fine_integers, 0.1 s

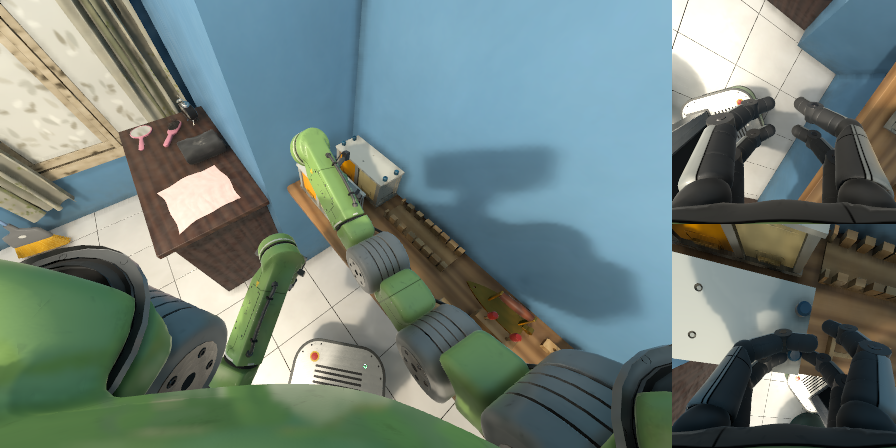R 593 72 974, 25 -30 -92, -53 -84 13, 14, tips 18 21 113, 18 51 147, -18 29 147, -18 -4 143. L 334 192 884, 22 12 -97, 94 -27 18, 20, tips 19 18 147, 18 -18 147, -18 -18 147, -18 18 146. Base. Camera 102 13 1552, 54 9 -84, 17 -99 0
59303,7192,97405,27662,-7590,4836,1355,1842,2105,11286,1842,5060,14681,-1842,2888,14676,-1842,-376,14267,33408,19158,88398,24451,18720,3941,2038,1881,1833,14689,1842,-1804,14685,-1842,-1790,14654,-1842,1778,14629,0,0,0

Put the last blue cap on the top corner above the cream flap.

59313,7188,97416,27660,-7593,4848,2662,1842,905,12686,1842,5660,14680,-1842,3387,14676,-1842,-1476,14467,33406,19170,88397,24450,18719,3944,2083,1881,1832,14693,1842,-1875,14633,-1842,-1781,14658,-1842,1808,14638,-24,-1,0
